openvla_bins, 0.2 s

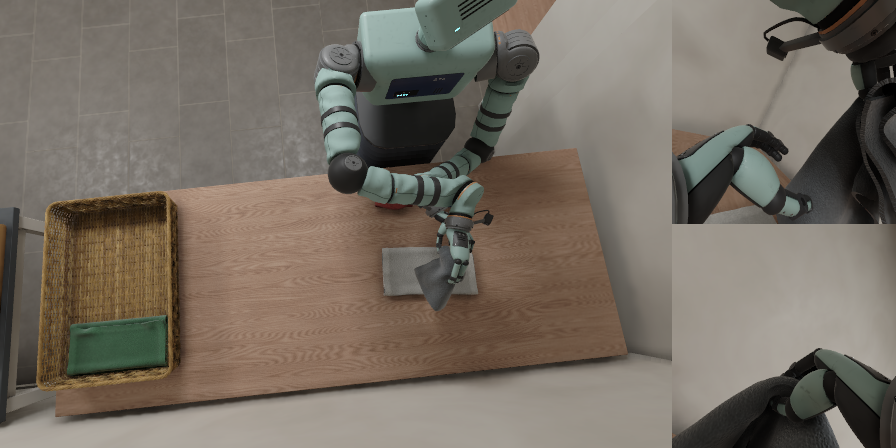R 279 128 878, -14 85 51, -15 49 -86, 5, tips 12 32 103, 17 49 105, 4 50 104. L 325 76 1011, -8 100 -2, -95 -7 30, 56, tips 12 -5 104, 18 -73 105, 3 -73 105. Base. Camera 1186, -1 -20 -98

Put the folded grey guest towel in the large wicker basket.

128 125 116 126 127 126 0 128 128 128 128 128 128 128 128 128 128 125 117 126 128 128 177 128 128 128 128 128 128 128 128 128 128 128 128
